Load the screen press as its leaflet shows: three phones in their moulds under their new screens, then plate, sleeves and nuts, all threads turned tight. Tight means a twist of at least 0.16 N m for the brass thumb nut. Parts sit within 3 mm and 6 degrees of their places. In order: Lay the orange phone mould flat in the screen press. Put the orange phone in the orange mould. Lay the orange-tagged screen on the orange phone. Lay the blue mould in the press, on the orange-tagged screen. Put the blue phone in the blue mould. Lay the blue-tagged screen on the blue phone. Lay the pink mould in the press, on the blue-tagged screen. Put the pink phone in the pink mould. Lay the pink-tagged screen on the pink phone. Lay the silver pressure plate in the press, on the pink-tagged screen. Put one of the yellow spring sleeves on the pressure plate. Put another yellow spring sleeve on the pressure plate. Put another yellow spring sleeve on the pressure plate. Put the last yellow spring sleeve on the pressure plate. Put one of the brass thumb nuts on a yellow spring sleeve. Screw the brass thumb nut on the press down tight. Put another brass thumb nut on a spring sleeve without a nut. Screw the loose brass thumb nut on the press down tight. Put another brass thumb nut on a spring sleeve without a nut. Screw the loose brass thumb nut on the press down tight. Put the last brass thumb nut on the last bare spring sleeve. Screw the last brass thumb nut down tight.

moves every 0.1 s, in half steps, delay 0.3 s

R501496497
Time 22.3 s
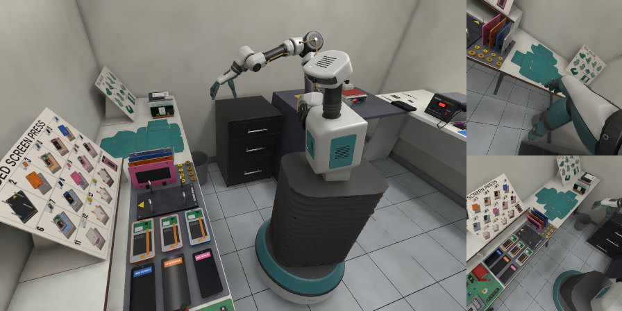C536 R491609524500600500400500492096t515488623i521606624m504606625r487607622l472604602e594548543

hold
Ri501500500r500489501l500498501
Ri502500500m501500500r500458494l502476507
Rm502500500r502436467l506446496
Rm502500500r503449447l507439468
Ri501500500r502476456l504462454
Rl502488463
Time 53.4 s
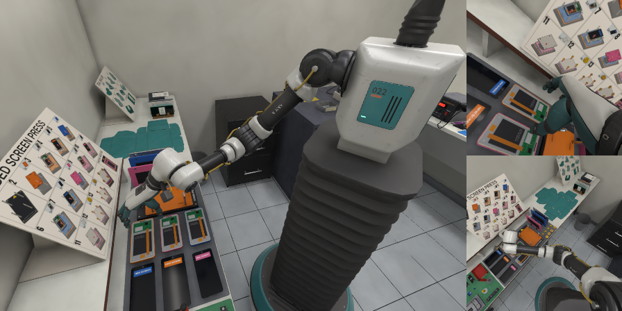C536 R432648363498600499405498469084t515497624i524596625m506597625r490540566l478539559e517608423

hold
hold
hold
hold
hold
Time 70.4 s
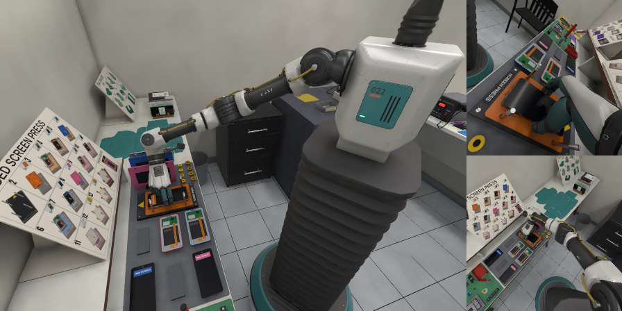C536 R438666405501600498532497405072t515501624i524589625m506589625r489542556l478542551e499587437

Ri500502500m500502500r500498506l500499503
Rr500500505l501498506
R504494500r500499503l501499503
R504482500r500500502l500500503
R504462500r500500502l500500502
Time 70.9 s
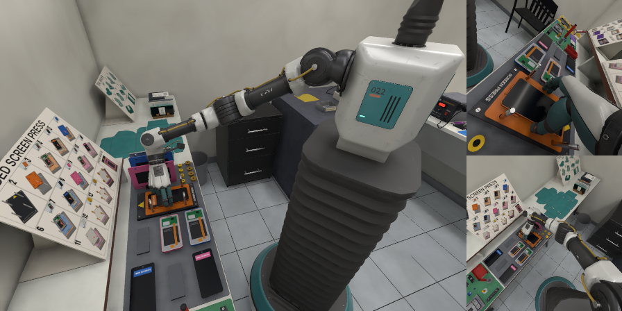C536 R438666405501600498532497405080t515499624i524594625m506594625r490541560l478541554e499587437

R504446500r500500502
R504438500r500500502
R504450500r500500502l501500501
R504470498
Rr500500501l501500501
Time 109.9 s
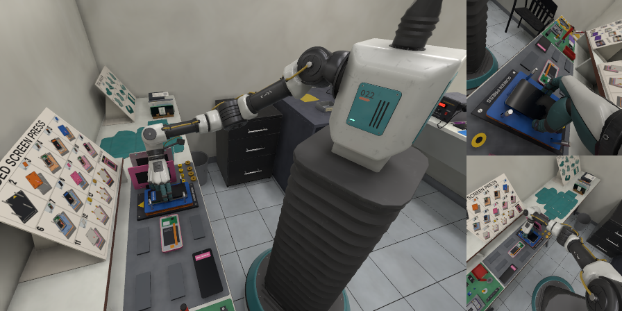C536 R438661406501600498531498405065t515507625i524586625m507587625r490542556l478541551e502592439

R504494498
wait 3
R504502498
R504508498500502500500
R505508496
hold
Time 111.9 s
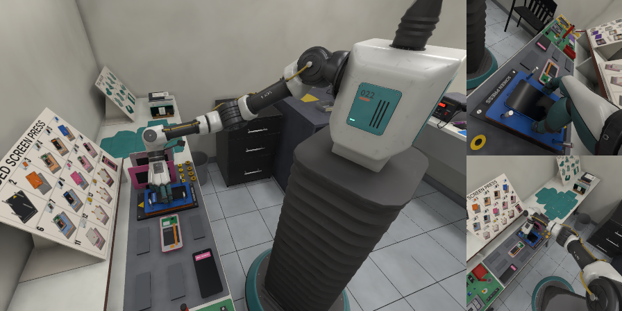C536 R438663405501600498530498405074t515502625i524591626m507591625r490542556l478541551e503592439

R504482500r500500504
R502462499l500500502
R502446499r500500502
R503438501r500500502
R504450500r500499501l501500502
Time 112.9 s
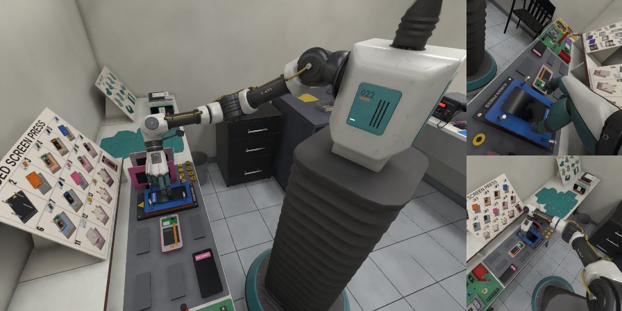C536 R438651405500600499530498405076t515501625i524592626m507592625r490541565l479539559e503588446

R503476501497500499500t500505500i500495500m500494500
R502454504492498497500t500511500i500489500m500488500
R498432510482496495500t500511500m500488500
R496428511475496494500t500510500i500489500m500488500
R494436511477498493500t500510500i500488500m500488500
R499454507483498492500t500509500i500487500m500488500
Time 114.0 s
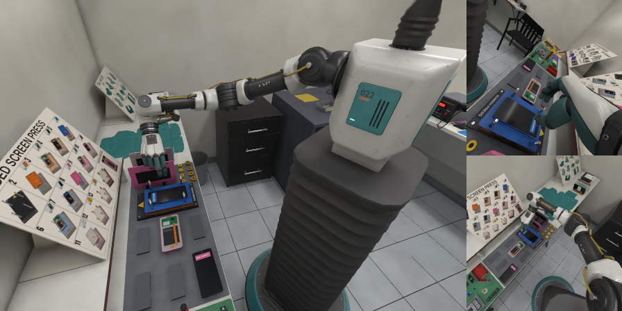C536 R437634407507598481533479408029t515522625i524566626m507566626r490540566l479540559e499579451

Rt500501500i500498500m500499500r500500501l500499500
Rt500506499i500497499m500497499r500500499l500500499
Rt500502500i500501500m500501500r500500501l500500501 B500498500
Rt500502500i500500499m500499500 B501490498
Ri500502501m500501501 B502478496
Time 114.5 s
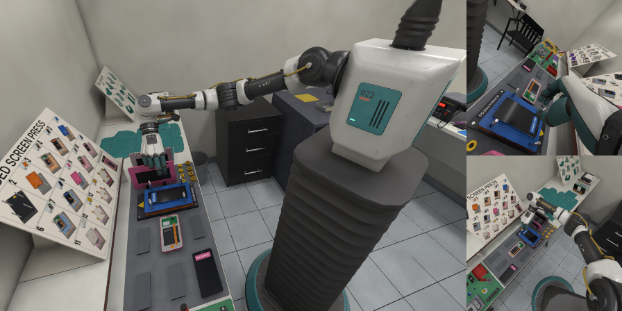C536 R437634407507598481533479408015t515530624i524560625m506560625r490540566l479539559e499579451

Rt500502500i500499500m500499500r500500499 B503468495
Rt500501500i500501500m500501500r500500499 B504462494
Ri500501500r500499500 B504461494
Rr500500501 B504465495
B503473496
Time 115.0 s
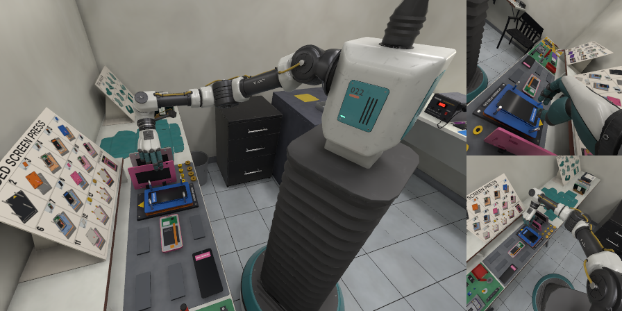C536 R430634415507598481531480407012t515533624i523560625m506560625r490540566l479539560e494579457

R511490490 B502484497
hold
hold
hold
hold
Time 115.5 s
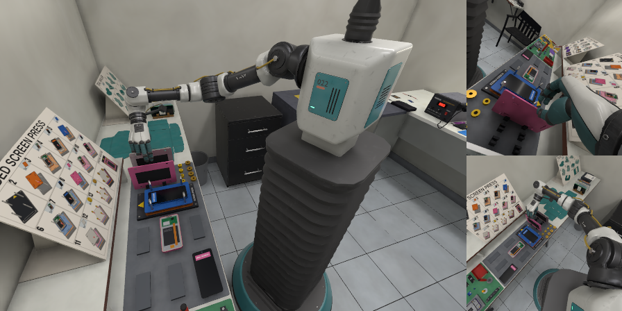C536 R418635428507598480530479407013t515533624i523561625m506561625r490540567l479539560e483579470

hold
hold
hold
hold
hold
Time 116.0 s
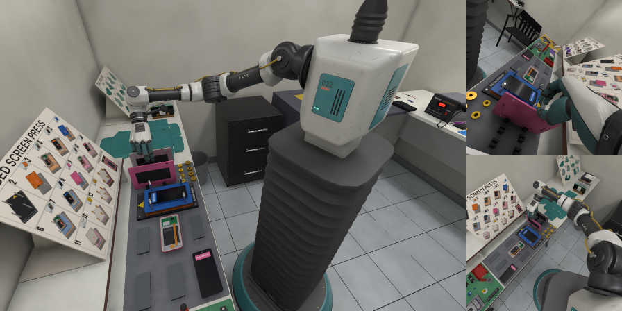C536 R419634427506598481530480407013t515533624i523561625m506561625r490540567l479539560e483579469

hold
hold
R504520498
R503542497
R503550497
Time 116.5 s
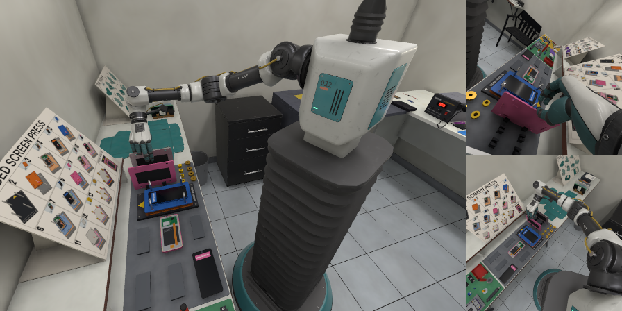C536 R419634427506598481530480407013t515533624i523561625m506561625r490540567l479539560e483579469

R504540498
R504524498
hold
hold
hold
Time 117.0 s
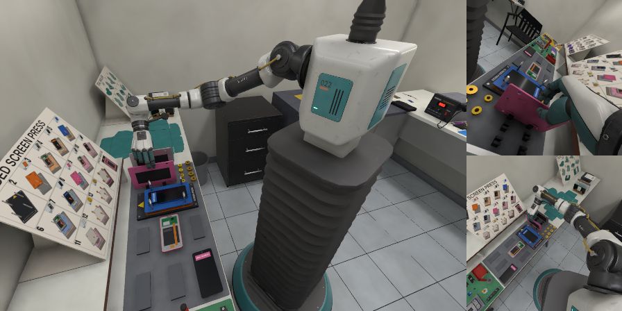C536 R419644427507598480530479407013t515533624i523561625m506561625r490540567l479539560e483583464

Rt500504500i500496500m500495500
hold
Rt500504500i500495500m500495500
Rt500504500i500495500m500495500
Ri500495500m500495500
Rt499500500i500495500m500497500
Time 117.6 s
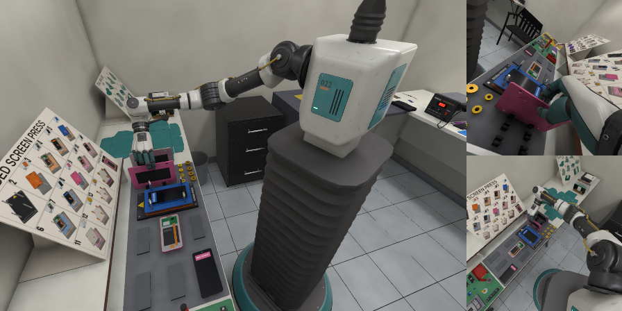C536 R419645427506598481530479407007t515536624i524558625m506558625r490540567l479539560e483584463

Rt500507498i499497499m499497498r500500499l500500499
Rt502522490i498491495m499491494r500500497l500500497
Rt505535482i496485492m499485491l501500497
Rt505536480i496483491m499483490r500500497
Rm499482489r500500497l501501498
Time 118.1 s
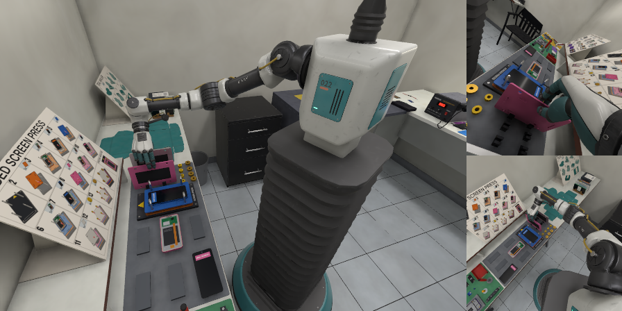C536 R419645427506598481530480407001t515537625i524553626m506553626r490540566l479539560e483584463

Ri497482491r500500497l501500498
R504484498r500500497l500500498
R504464498r500500497l500500498
R503438501
R504412500r500501497l500501498
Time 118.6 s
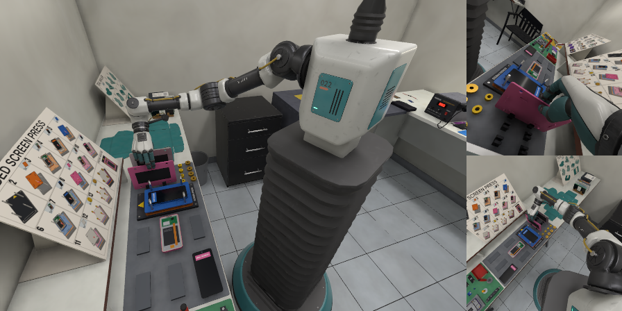C536 R419645427506598481530480407000t515541623i522554625m507553625r490540562l479540556e483584463

R504394500
R504384500
R504394500r499501499l500501498
R504414498
R504444498
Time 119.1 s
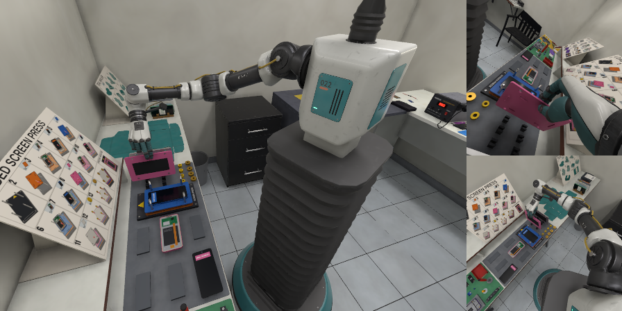C536 R419630427506598481530480407000t515541623i523553625m507553625r490541558l479541553e483576472

R504470498r500501499
hold
hold
hold
hold
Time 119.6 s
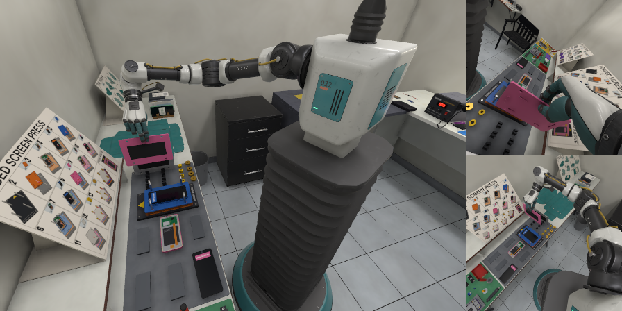C536 R419612427506598481530480407000t515541623i523553625m507553625r490542557l478542551e482566478

hold
B502507504
B504520511
B506534518
B508546524
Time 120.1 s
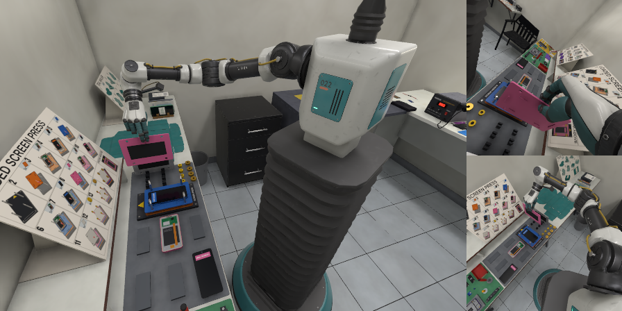C536 R419612427506598481530479407000t515541623i523553625m507553625r490542556l478542551e482566478

B510555528
B511560531
B511560532
B511558531
B509551527
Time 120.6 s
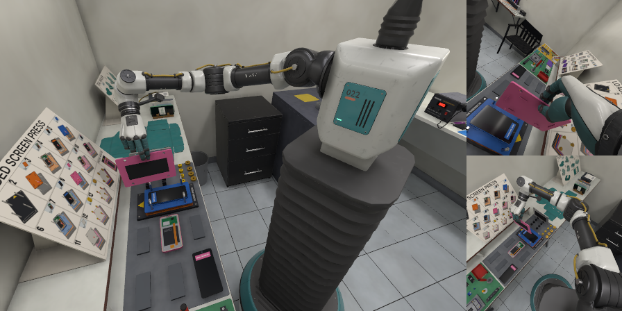C536 R430612394508598481538480410000t515541623i523553625m507553625r490542556l478542551e488565456

B507541522
R501498506 B505528515
B503513507
Rt505533482m497482489r500501500
hold
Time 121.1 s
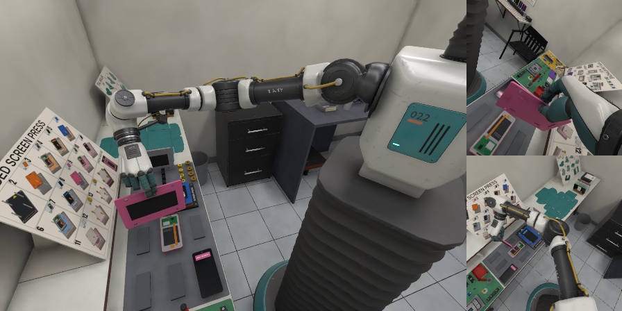C536 R446612357510598482546480414000t515541623i523553625m507553625r490542556l478542551e498566421

hold
hold
hold
hold
hold
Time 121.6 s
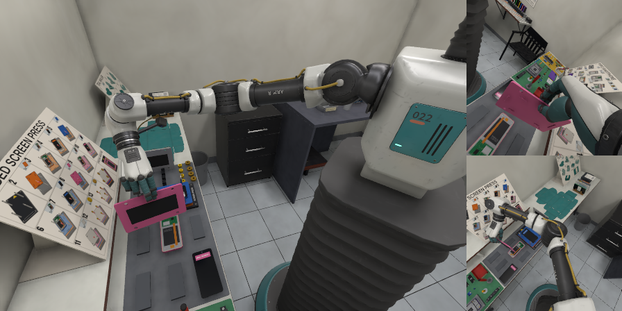C536 R445613356510598482547479414000t515541623i523553625m507553625r490543556l478542551e499567416

hold
R500502509508502503500
R497508517519504509500
R494514525531508514500
R491516528536510516500
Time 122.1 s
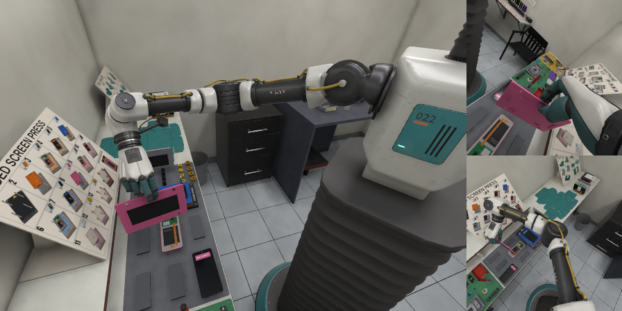C536 R446612355510598482547480414000t515541623i523553625m507553625r490543556l478542551e499566417

R491518533539510517500
R489522534540510519500
R489524534542510518500
R488524532542512518500
R489524534542510518500
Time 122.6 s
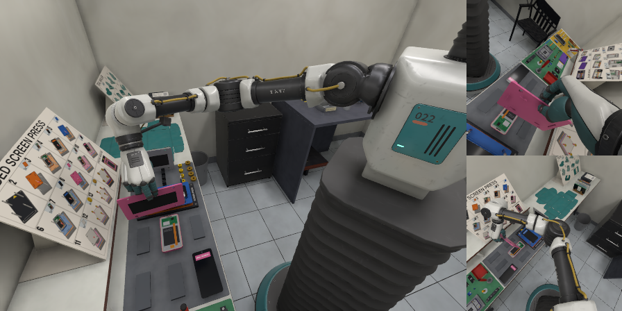C536 R443617363498599510541510409000t516541623i523553625m507553625r490543556l478542551e500565419

R491524533542508518500
R492526535542506518500
R492528535543504517500
R493528536543504517500
R494530534544502515500
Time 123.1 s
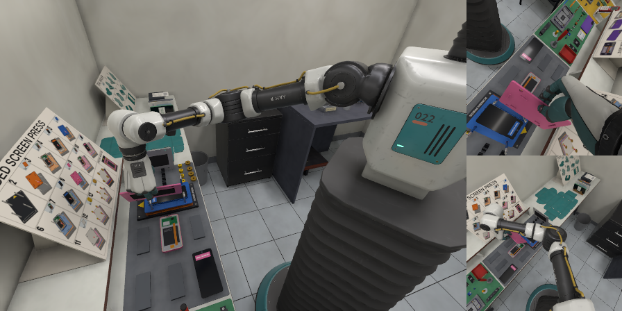C536 R439624373486589544530546416000t516540623i523553625m507553625r490543556l478542551e501573416

R494530536544500515500
R498532534544500515500
R503534534544500515500
R506536532544498515500
R513540529546498514500
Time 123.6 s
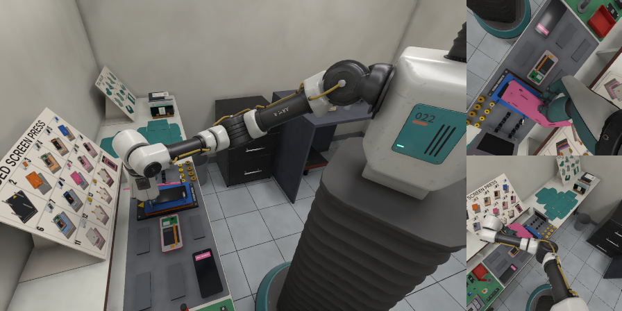C536 R437631383477564573519576438000t516540623i523553625m507552624r490543556l478542551e506589404

R519544527546498514500
R523548520544500515500
R525548515542498514500t503534482i497483492
R523540507535498510500
R517528503526498508500
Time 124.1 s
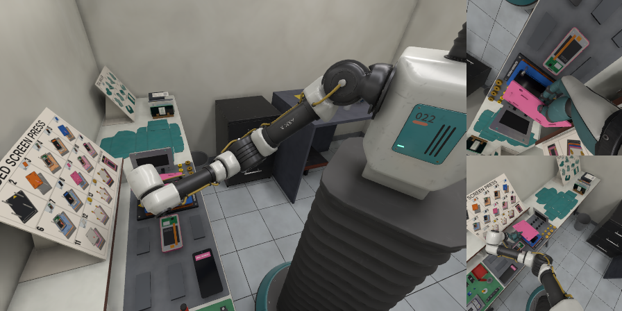C536 R438640391471530591509595471000t516540623i523553625m507552624r490543556l478542551e514602392

R509512500513498505500
R505502502505500502500
hold
hold
hold
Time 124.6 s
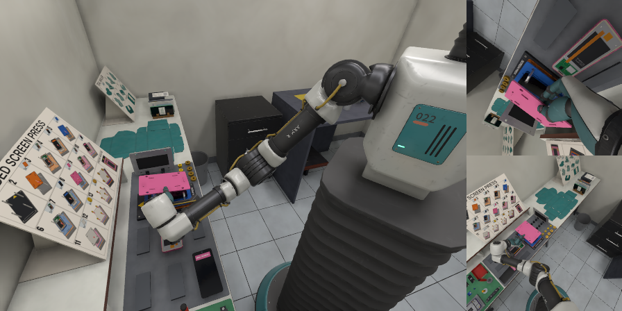C536 R442647393469508595502600493000t516540624i522553625m507552624r490543556l478542551e521609383

R502498499504502494500t503534481m498484491
R502500499506504489500
R503502497507504486500
R503502497506504489500t503534481m499485492
R503500497503502492500
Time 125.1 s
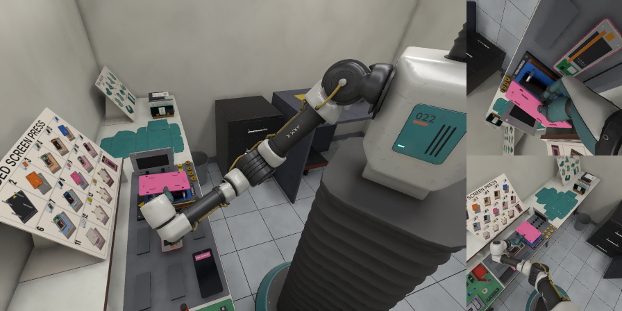C536 R442648393470507595505600494000t516540624i522554625m506552624r490543556l478542551e521608383

hold
hold
hold
R504504500502498499500
R504512500
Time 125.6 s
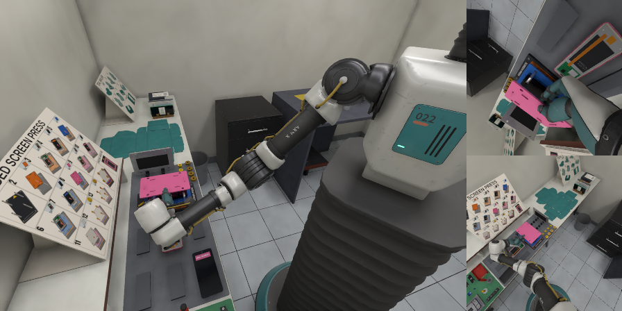C536 R442649393473506596512599497000t515540624i522554625m506552624r490543556l478542551e518607377

R504518500502498499500
R504516500
R504510500
hold
hold
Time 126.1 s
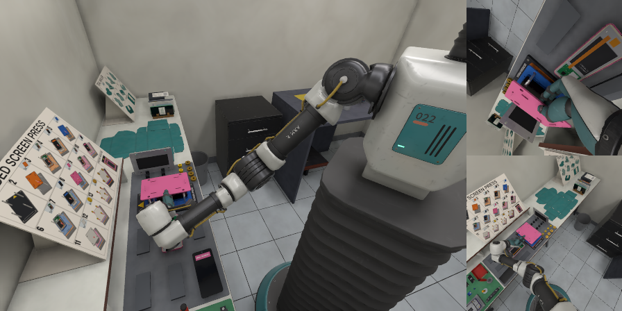C536 R442652393472506596513599498000t515540624i522554625m506552624r490543556l478542551e519607376

hold
R500504500503500501500t502534481m499485491
R500512500505500502500
R502516499503500501500
R504514500495500498500m500486492
R503508501482500495500
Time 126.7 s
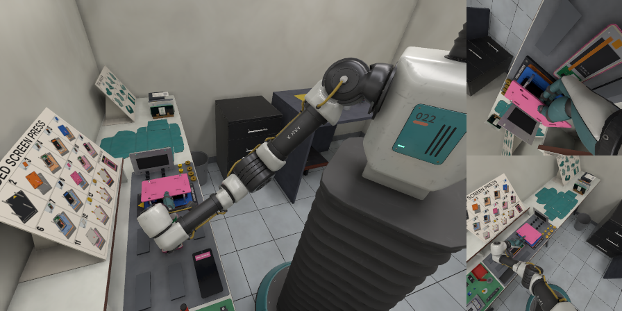C536 R442654393472505596513599499000t515540624i522554625m505552624r490543556l478542551e519607375

R503502501472500491500
R502498504466500489500
R501498502464498488500
R502500504462500489500
R503500503463500486500t502532483i497481491m500484491
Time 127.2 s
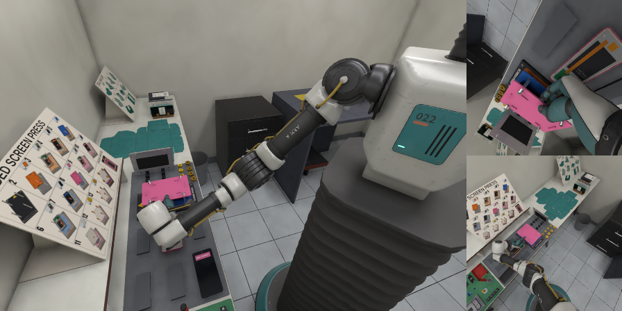C536 R442658393472518594517598487000t515541623i522554625m505552625r490543556l478542551e518606376

R502502504463500486500
R501502502465500487500i496482492m500483490
R502502504472500491500t501532482i494486493
R503502503479500492500i493488494m499482489
R503500501487500495500
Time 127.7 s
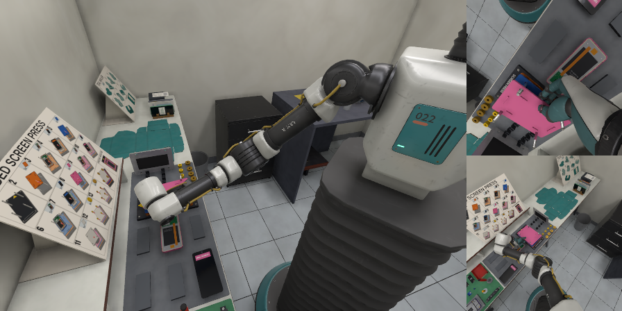C536 R442660393475549584527586457000t515541623i527554625m506553626r490543556l478542551e516604390

Rt502530484i495480491
hold
Rt502529485i496478490m499481488
Ri499476488
R503496497t501516493i500486494m500490494
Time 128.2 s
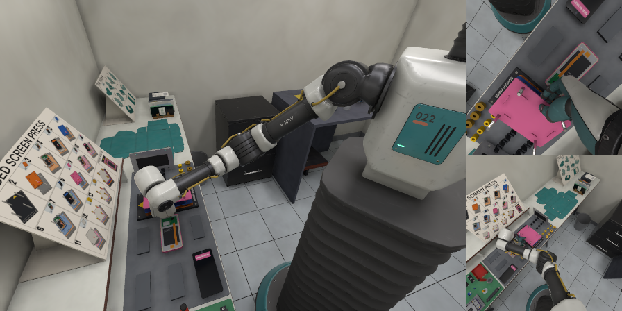C536 R442661393477560577530579447000t514543622i521557626m506554626r490543556l478542551e514601398

R503492497t499501499i496499499m500500501
R504490494t499499499i496502500m499503500
R506486489t499497500i497505500m500505500
R507482486t499490500i499511500m499513499r500499502l500499501
R508478483t500475501i500522499m500524499r500500504l501497503
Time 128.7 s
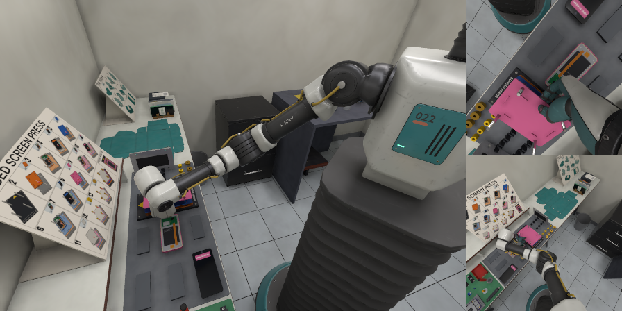C536 R442660393477560577530579447001t515540623i521557626m506555627r490543556l478542551e514601398

R508466483t500467502i502527500m500532499r500498506l500498505
R508450483t501472501i503526499r500499503
R506442480496508502500i503514500m501514499r500500502l500500502
R503444472492518506500i503506500r500500502l501500502
R498458461485532511500i502500500
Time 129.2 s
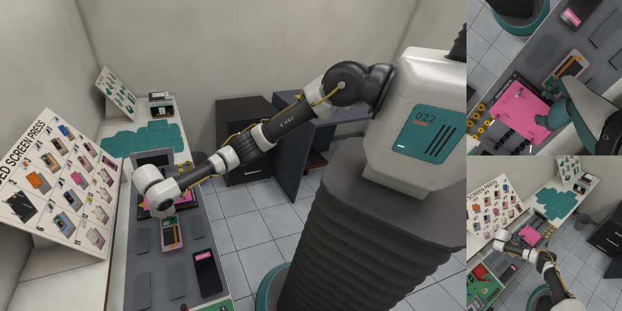C536 R443655389477560576530579447056t514512625i520583626m506584626r490542561l478539555e514601398

R493478452479544516500t500499500r500500502
R491490447476550520500r500500502l500500502
R490496445474552521500
R493496446474552521500r500499501l500500502
R493496446474554521500r500499501
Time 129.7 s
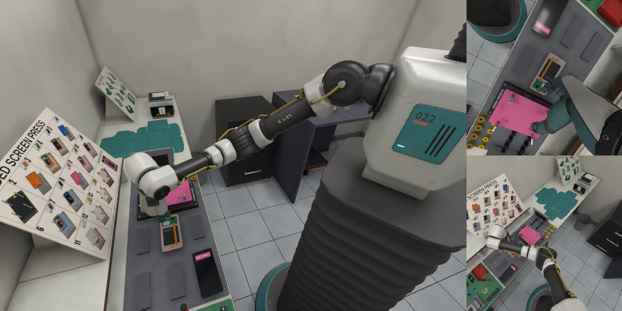C536 R443646380490567573509574433076t515502624i524592625m506593625r490542564l479539557e511597400

R494496448474554521500
R493498446474554521500
R494496448474552521500
R494498448474552521500
R494496450474552521500
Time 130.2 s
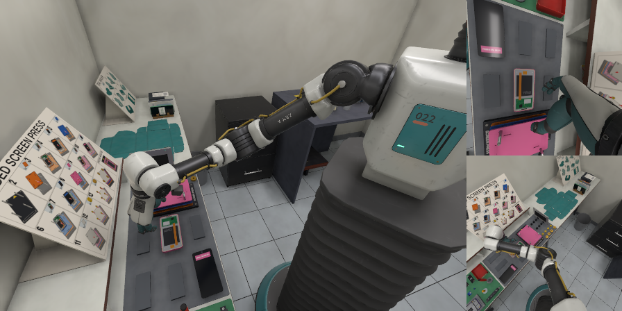C536 R441647366507581558464556425076t515501624i524592625m506593625r490541566l479539559e511597399

R495498447474554521500
R495496447474554521500
R496498449474552521500
R496498449475552523500
R498500448474554521500
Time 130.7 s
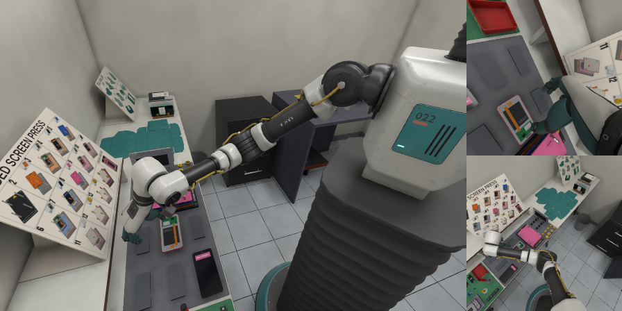C536 R439647352512593534425531442076t515501624i524592625m506593625r490540566l479539559e514600399

R498498448476552520500
R499498454478546519500
R499498461481538516500
R500498471485528511500
R501498482493518508500
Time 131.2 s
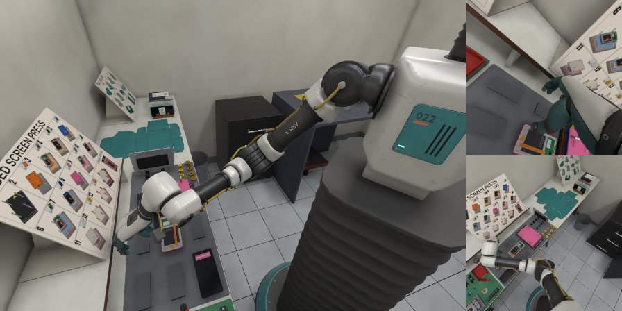C536 R437648339505599509403507477076t515501624i524592625m506593625r490540566l479539559e521608391

hold
R502496499
hold
hold
B499499501
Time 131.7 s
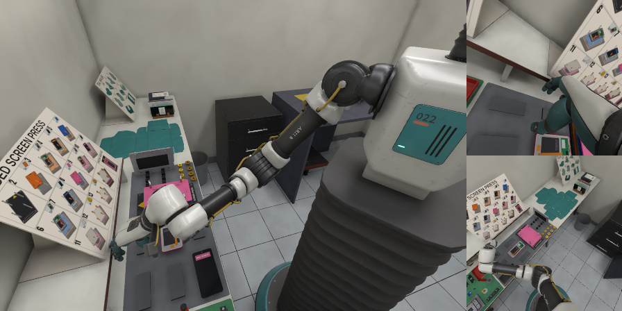C536 R437648333498600500400498495076t515501624i524592625m506593625r490540566l479539559e525611384

B495497503
B489494506
B482490509
B477486512
B472483515
B467481517
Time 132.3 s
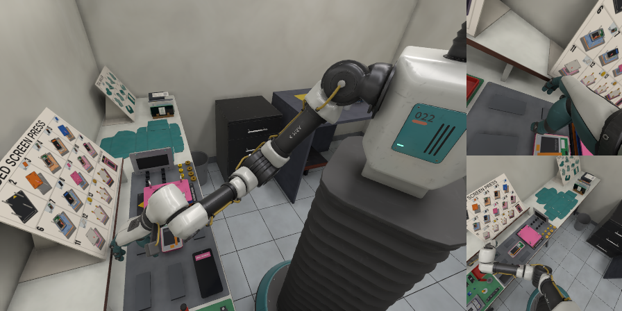C536 R437648334498600501400498493076t515501624i524592625m506593625r490540566l479539559e525611386

B463479519
B461476521
B459474523
B457474523
B456474523
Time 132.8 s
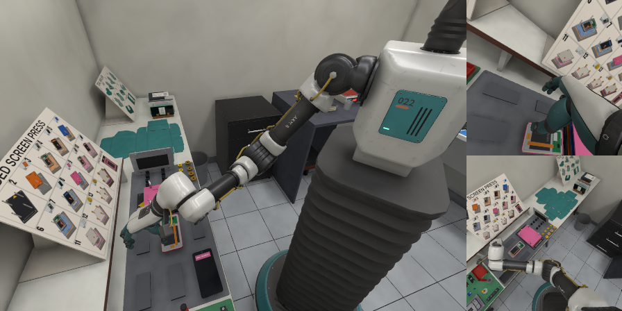C536 R441648344498600500401498487076t515501624i524592625m506593625r490540566l479539559e525611400

B456474523
B457474523
B459475522
B462477521
B465479519
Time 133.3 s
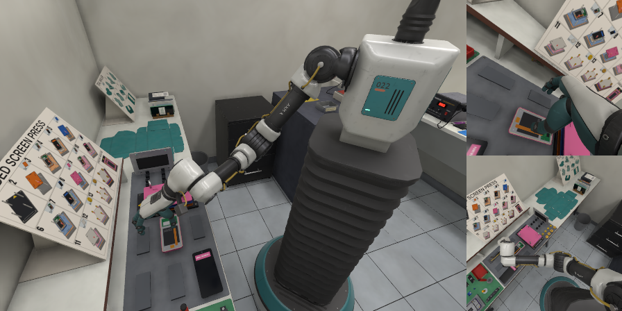C536 R445648356498600500402498479076t515501624i524592625m506593625r490540566l479539559e524611419

B469481516
B473484514
B479488512
B484491509
B490494505
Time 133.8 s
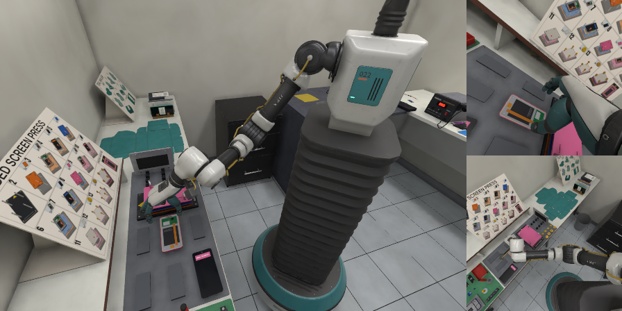C536 R447648367498600500404498472076t515501624i524592625m506593625r490540566l479539559e522611435

hold
hold
hold
hold
hold
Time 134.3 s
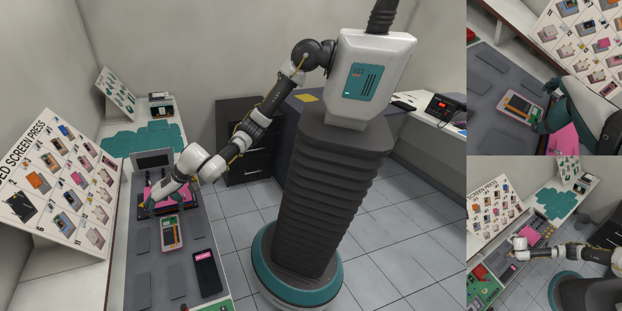C536 R448648370498600500405498470076t515501624i524592625m506593625r490540566l479539559e521611442

hold
hold
hold
hold
R503516497
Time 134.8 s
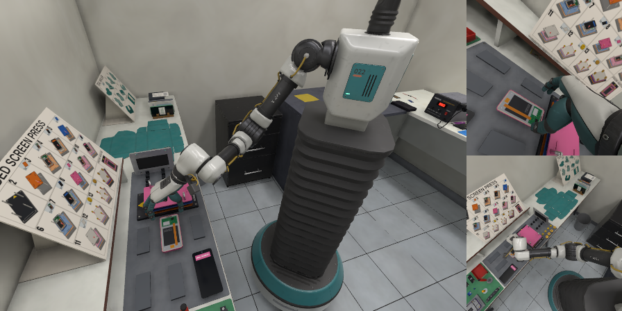C536 R448648370498600500405498470076t515501624i524592625m506593625r490540566l479539559e521611442

R504540494
R507566490500498500500
R507576490
R507572490
R504556494
